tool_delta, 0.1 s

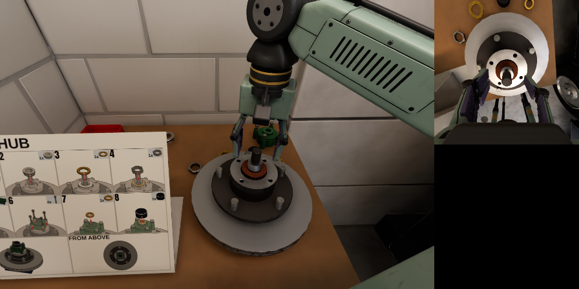R 84 280 316, 0 100 0, 96 0 -28, 69. Base. Camera 489, 0 65 76, 100 0 0

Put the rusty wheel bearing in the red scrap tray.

R500500532500500500500 B500500500
